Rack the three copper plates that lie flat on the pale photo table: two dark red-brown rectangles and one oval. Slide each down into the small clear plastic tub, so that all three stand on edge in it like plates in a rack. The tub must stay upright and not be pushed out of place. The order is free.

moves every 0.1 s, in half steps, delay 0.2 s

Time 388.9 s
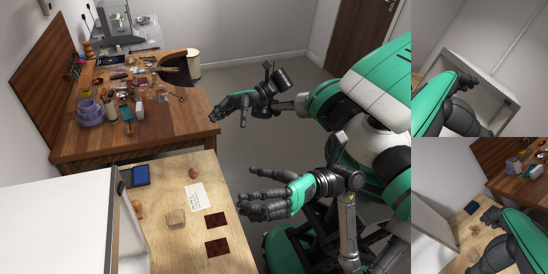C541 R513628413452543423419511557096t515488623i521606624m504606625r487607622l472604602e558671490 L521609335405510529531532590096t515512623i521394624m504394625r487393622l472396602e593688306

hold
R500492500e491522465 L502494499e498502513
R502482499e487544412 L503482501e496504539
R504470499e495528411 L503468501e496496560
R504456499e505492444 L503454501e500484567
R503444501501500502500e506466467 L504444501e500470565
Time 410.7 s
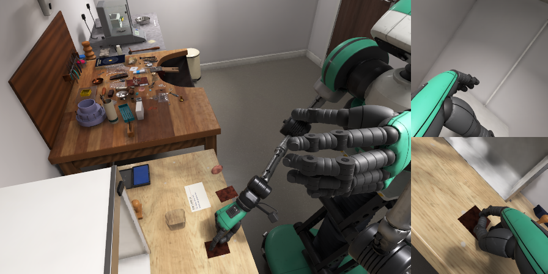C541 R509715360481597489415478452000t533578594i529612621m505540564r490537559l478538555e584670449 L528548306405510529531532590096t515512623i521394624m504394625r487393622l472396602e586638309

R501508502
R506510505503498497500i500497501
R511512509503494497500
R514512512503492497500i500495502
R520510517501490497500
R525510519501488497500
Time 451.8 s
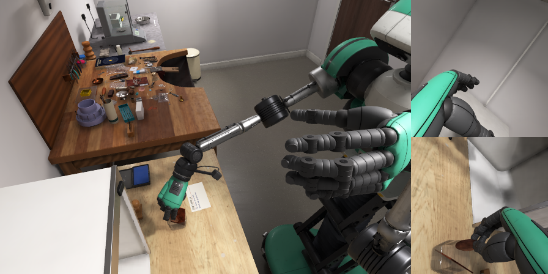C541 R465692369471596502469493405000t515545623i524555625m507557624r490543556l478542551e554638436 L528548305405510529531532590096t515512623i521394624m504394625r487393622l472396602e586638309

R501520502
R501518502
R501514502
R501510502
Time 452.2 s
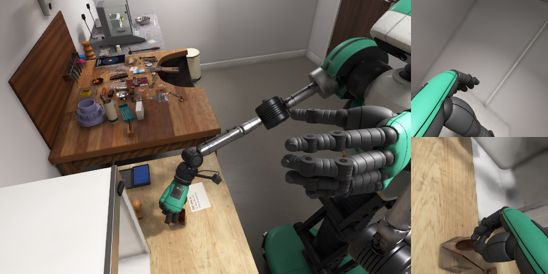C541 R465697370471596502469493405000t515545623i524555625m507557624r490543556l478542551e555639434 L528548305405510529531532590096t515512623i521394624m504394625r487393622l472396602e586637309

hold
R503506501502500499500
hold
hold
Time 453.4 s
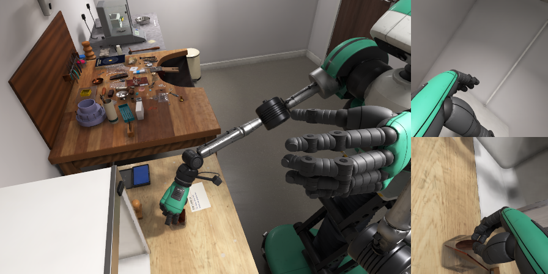C541 R465697369471596502469493405001t514542623i523557624m506560625r490543556l478542551e555639434 L528548305405510529531532590096t515512623i521394624m504394625r487393622l472396602e586638309

R498482492t501494501i500501501r500499502l501498503
R499476496t501494501m500499501r500498506l501497504
R499466498r500499504l500499504
R500462500t500497500l500500503
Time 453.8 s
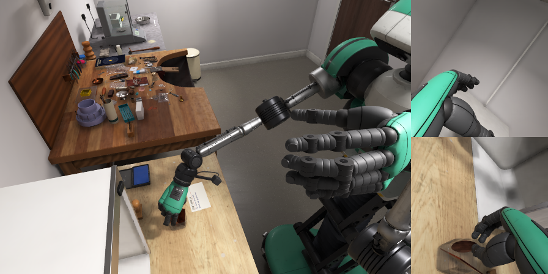C541 R465693368471596502469493405010t515536624i524560625m506561625r490541560l478540555e554637433 L528548305405510529531532590096t515512623i521394624m504394625r487393622l472396602e586637309

R499462498i500501500r500500502l500500503
R500464500
R500464500t500499501r500500502
R500466500r500500502l501500501
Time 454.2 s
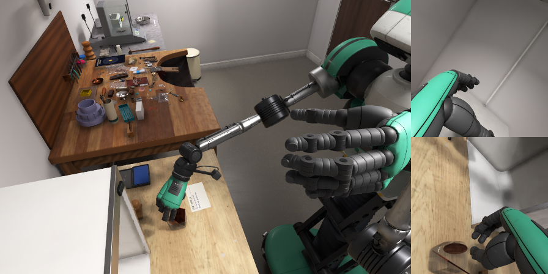C541 R465685368471596503469493405012t515533624i524561625m506560626r490541563l478540558e553637436 L528548305405510529531532590096t515512623i521394624m504394625r487393622l472396602e586637309

R500476500
Rr500500502
Rl500499501
Rr500499501
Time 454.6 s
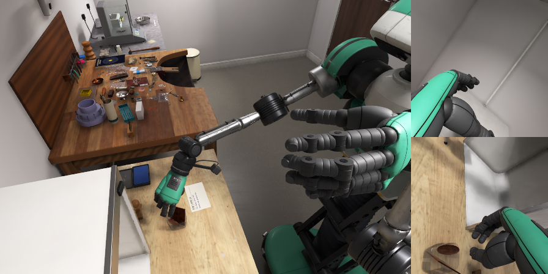C541 R465681368471596502469493405013t515533625i524561625m506560626r490541565l479539559e553636437 L528548305405510529531532590096t515512623i521394624m504394625r487393622l472396602e586638309

R501496502t500498500i500502500m500502500
R507476508t500493500i500507500m500508500
R516456518497502499500t500487500i500513500m500513500
R527450531491510499500t500484500i500516500m500516500
R535456544484518497500t500482500i500517500m500517500
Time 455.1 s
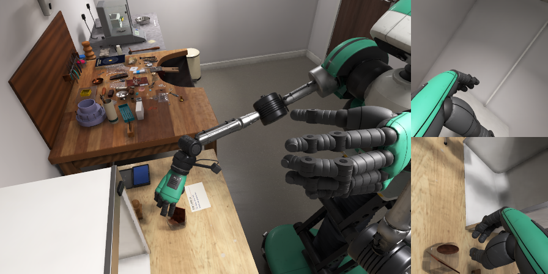C541 R465678369471596502469493405022t515529625i524565625m506566626r490540566l479539560e553637441 L528548305405510529531532590096t515512623i521394624m504394625r487393622l472396602e586637309

R541468550479522494500t500482500i500517500m500517500
R540478548479524494500t500482500i500517500m500517500
R538486547479526494500t501482499i500517500m500517500
R535490545477526495500t501484498i500513500m500516500
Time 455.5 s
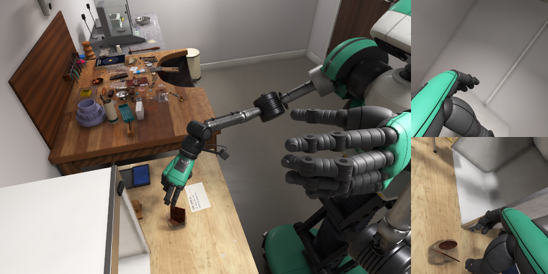C541 R473670377473596495457483411066t514506625i524588626m506587626r490540566l479539560e558647456 L528548306405510530531532589096t515512623i521394624m504394625r487393622l472396602e586638309

R535492545477524495500i500508499
R535492544479524494500t500496499i500504499
R531492538481522493500
R527492531484518495500
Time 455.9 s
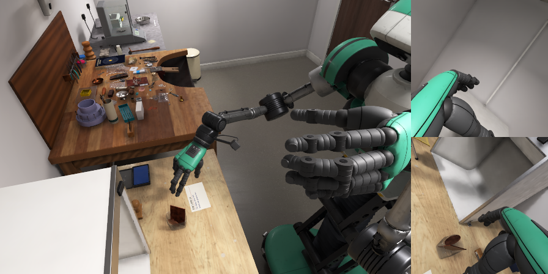C541 R481668387474595483439471426096t515488623i524605625m507606626r490540566l479539560e567655467 L528548305405510530531532590096t515512623i521394624m504394625r487393622l472396602e586638309

R520494523489512497500
R511498515493508498500
R506500506
hold
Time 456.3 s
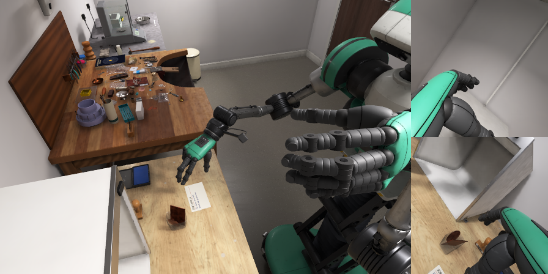C541 R486666392474594477432466435096t515488623i524605625m506606626r490540566l479539560e573658472 L528548306405510530531532590096t515512623i521394624m504394625r487393622l472396602e586638309

hold
hold
hold
hold
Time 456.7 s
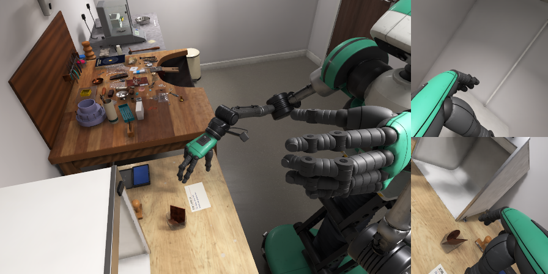C541 R486666392475594477431466436096t515488623i524605625m506606626r490540566l479539560e573659473 L528548305405510529531532590096t515512623i521394624m504394625r487393622l472396602e586637309

hold
hold
hold
hold
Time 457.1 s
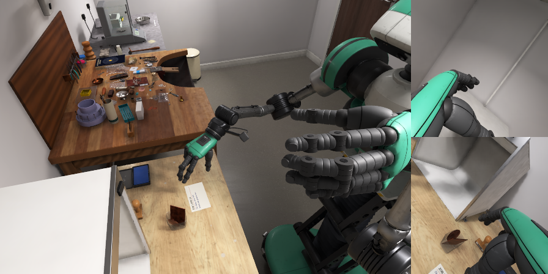C541 R486666392475594477431466436096t515488623i524605625m506606626r490540566l479539560e573659473 L528548305405510529531532590096t515512623i521394624m504394625r487393622l472396602e586637309

hold
hold
hold
hold
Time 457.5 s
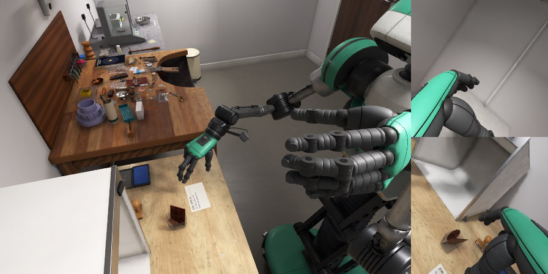C541 R486666392475594477431466436096t515488623i524605625m506606626r490540566l479539560e573659473 L528548305405510529531532590096t515512623i521394624m504394625r487393622l472396602e586637309

done
